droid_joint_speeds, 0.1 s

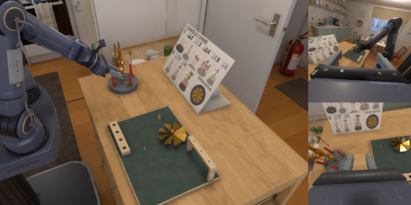R joints -54 30 -20 121 -89 33 -67, 476 -57 215, 74 -3 -68, -5 -100 -1, 36. L joints -39 -32 -65 102 38 92 92, 282 293 459, 35 -93 -9, -92 -36 12, 110. Torso joints 576. Base. Camera 245 -930 827, 31 68 -66, 90 -43 -1

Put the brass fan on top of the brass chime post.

[0.57, -0.17, -0.30, 0.16, -0.48, -0.52, -0.09, 0.70, 0.00, 0.00, 0.00, 0.00, 0.00, 0.00, 0.00, 0.00, 0.000, 0.000, 0.000, 0.00]
